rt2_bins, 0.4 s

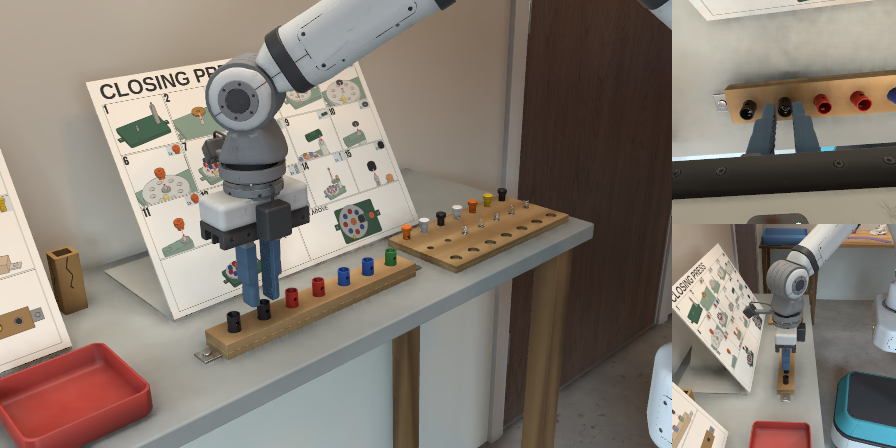R 419 523 46, 0 1 -100, 22 -98 -1, 16. Camera -276 777 424, 83 -42 -38, -46 -89 -3

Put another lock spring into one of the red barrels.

0 136 98 144 128 128 128 211
